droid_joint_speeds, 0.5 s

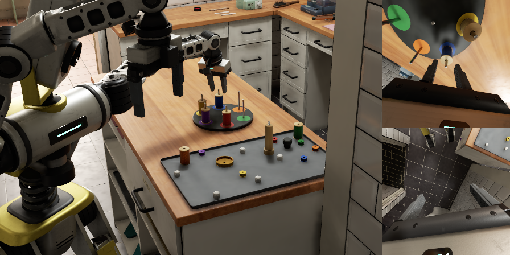R joints 152 -6 -131 51 -18 105 -137, 403 5 432, 0 0 -100, 0 100 0, 110. L joints 96 121 -89 49 78 -79 24, -20 821 90, -3 25 -97, -99 -10 0, 41. Torso joints 390. Base. Camera 1071 -747 848, -56 71 -43, 80 60 -5

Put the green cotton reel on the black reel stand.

[0.00, 0.00, 0.00, 0.00, 0.00, 0.00, 0.00, 0.00, -0.16, -0.14, 0.23, 0.30, -0.01, -0.17, 0.21, 0.63, 0.000, 0.000, 0.000, 0.000]
